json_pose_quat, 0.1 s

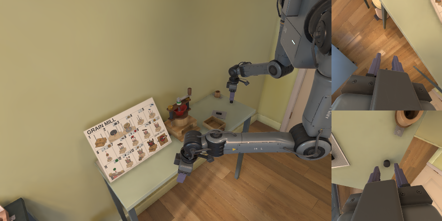R 218 -545 51, 0 0 -100, -11 -99 0, 42. L 435 270 167, 26 2 -97, 6 -100 0, 34. Base. Camera 300 790 908, 25 -77 -59, -96 -25 -9
{"right": {"position": [0.218, -0.545, 0.051], "rotation": [0.001, -0.999, 0.054, 0.000], "gripper": 0.042}, "left": {"position": [0.435, 0.270, 0.167], "rotation": [0.004, -0.991, -0.031, -0.131], "gripper": 0.034}, "base": [0.000, 0.000, 0.000]}

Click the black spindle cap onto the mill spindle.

{"right": {"position": [0.218, -0.544, 0.046], "rotation": [0.001, -0.999, 0.053, 0.000]}}
